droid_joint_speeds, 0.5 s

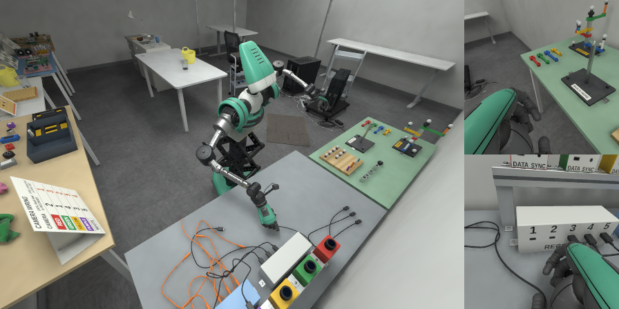R joints 13 66 -6 90 53 -44 62, 573 -495 828, 34 36 -87, 72 -69 0, 17, tips 17 24 107, 17 69 108, 6 44 74, -10 40 66, -22 40 60. L joints 60 117 -55 131 -121 54 -69, 440 470 990, 44 -20 -88, -42 -91 0, 14, tips 17 -27 107, 17 -68 108, 6 -43 74, -10 -40 66, -21 -39 59. Torso joints 214. Base. Camera 678 -1036 1748, -44 59 -68, 79 61 2

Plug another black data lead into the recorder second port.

[0.25, -0.12, -0.04, -0.42, 1.17, -0.28, -1.85, 0.82, 0.000, 0.000, 0.000, 0.000, 0.000, 0.000, 0.000, 0.000, 0.000, 0.000, 0.000, 0.000, 0.000, 0.000, 0.000, 0.00, 0.00, 0.00, 0.00, 0.00, 0.00, 0.00, 0.86, 0.000, 0.000, 0.000, 0.000, 0.000, 0.000, 0.000, 0.000, 0.000, 0.000, 0.000, 0.000, 0.000, 0.000, 0.000, 0.000, 0.000, 0.000, 0.000]
